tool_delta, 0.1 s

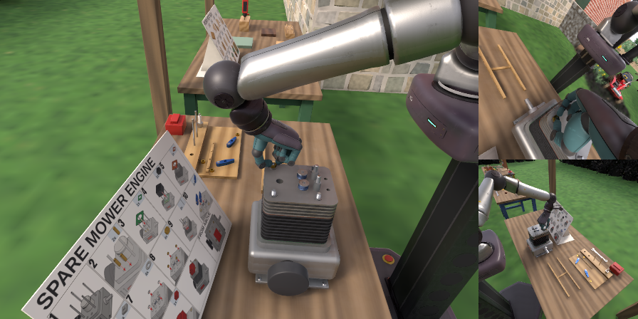R 86 411 538, 0 100 -1, 93 0 37, 2, tips 18 34 106, 19 58 108, 7 45 62, -10 43 56, -22 41 51. Base. Camera 628, 1 59 81, 100 -3 0

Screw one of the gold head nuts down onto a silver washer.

R503500501500501467498t500502500i500497499m500500500r500499500l500500500 B500500500
